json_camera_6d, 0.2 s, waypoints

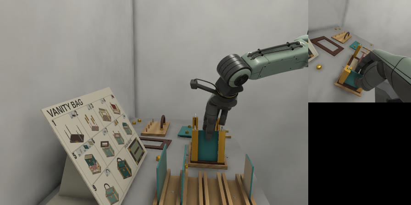R 188 103 813, -15 96 25, 23 -22 95, 20, tips 19 36 148, 31 75 150, 8 75 150, -13 50 76. Base. Camera 373, -1 -98 -18
{"arm": {"position": [0.188, 0.103, 0.813], "rotation": [-0.962, -0.200, 0.183, 0.226, -0.218, 0.949], "gripper": 0.020, "thumb": [0.019, 0.036, 0.148], "index": [0.031, 0.075, 0.150], "middle": [0.008, 0.075, 0.150], "ring": [-0.013, 0.050, 0.076]}, "base": [0.000, 0.000, 0.000]}

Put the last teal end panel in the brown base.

{"arm": {"position": [0.187, 0.099, 0.812], "rotation": [-0.962, -0.200, 0.183, 0.226, -0.217, 0.949], "gripper": 0.020, "thumb": [0.019, 0.037, 0.148], "index": [0.031, 0.075, 0.150], "middle": [0.008, 0.075, 0.150], "ring": [-0.013, 0.048, 0.079]}, "base": [0.000, 0.000, 0.000]}
